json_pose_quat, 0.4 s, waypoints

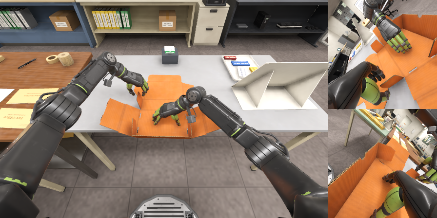R 481 -14 794, 1 4 -100, 7 100 4, 96, tips 15 -14 122, 21 104 125, 4 105 125, -12 107 121, -28 104 102. L 630 136 855, 12 -1 -99, 0 100 -1, 36, tips 15 -20 124, 21 -71 125, 4 -72 125, -12 -73 122, -27 -75 109. Base. Head 0 50. Camera 97 0 1363, 64 0 -77, 0 -100 0
{"right": {"position": [0.481, -0.014, 0.794], "rotation": [0.007, 0.033, 0.999, 0.020], "gripper": 0.096, "thumb": [0.015, -0.014, 0.122], "index": [0.021, 0.104, 0.125], "middle": [0.004, 0.105, 0.125], "ring": [-0.012, 0.107, 0.121], "little": [-0.028, 0.104, 0.102]}, "left": {"position": [0.630, 0.136, 0.855], "rotation": [0.060, 0.002, 0.998, -0.003], "gripper": 0.036, "thumb": [0.015, -0.020, 0.124], "index": [0.021, -0.071, 0.125], "middle": [0.004, -0.072, 0.125], "ring": [-0.012, -0.073, 0.122], "little": [-0.027, -0.075, 0.109]}, "base": [0.000, 0.000, 0.000], "head": [0.000, 0.874]}

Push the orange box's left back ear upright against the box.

{"right": {"position": [0.480, -0.017, 0.778], "rotation": [0.000, 0.034, 0.999, 0.011], "thumb": [0.015, -0.010, 0.123], "index": [0.021, 0.106, 0.124], "middle": [0.004, 0.108, 0.126]}, "left": {"position": [0.633, 0.137, 0.840], "rotation": [0.062, 0.000, 0.998, -0.002], "thumb": [0.015, -0.021, 0.124], "index": [0.021, -0.072, 0.125]}, "head": [0.002, 0.873]}
